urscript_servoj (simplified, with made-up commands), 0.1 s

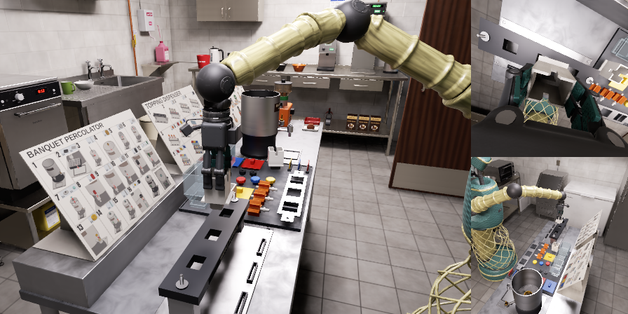R joints 120 3 53 73 -48 -71 51, 835 132 265, 0 0 -100, 2 -100 0, 65. Torso joints 616. Base. Camera 642 829 614, 19 -91 -38, -98 -21 0
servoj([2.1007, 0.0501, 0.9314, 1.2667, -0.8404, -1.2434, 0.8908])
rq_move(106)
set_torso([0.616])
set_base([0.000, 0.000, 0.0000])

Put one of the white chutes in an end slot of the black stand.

servoj([2.0707, -0.0412, 0.9463, 1.1531, -0.8176, -1.2768, 0.9307])
rq_move(132)
set_base([0.000, 0.000, 0.0005])
